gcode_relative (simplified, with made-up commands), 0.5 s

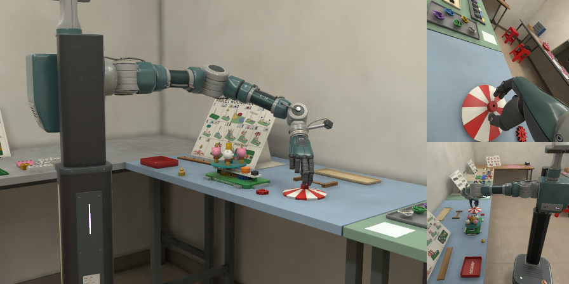R -204 -688 52, 0 0 -100, -89 45 -1, 40, tips 15 20 124, 24 73 126, 7 77 125, -10 41 63, -22 39 58. Base. Camera -1556 307 424, 89 -44 -15, -44 -90 0

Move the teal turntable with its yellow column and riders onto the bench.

G91 G1 X69.5 Y24.4 Z59.6 A-0.4 B0.2 C31.8 S38.8
M100 (ring) 0.0 0.0 1.1
M100 (little) 0.8 0.0 0.7
